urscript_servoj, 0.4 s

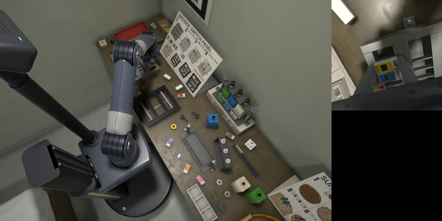R joints -49 63 58 0 59 139, 445 443 65, 0 1 -100, -100 0 0, 44. Torso joints 540. Base. Camera 138 -310 1122, 19 37 -91, 86 -51 -3
servoj([-0.8524, 1.1008, 1.0059, 0.0057, 1.0278, 2.4202])
rq_move(153)
set_torso([0.540])
set_base([0.000, 0.000, 0.0000])

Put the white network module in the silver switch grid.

servoj([-0.8526, 1.1018, 1.0093, 0.0045, 1.0252, 2.4161])
rq_move(119)
set_base([0.000, 0.000, -0.0001])
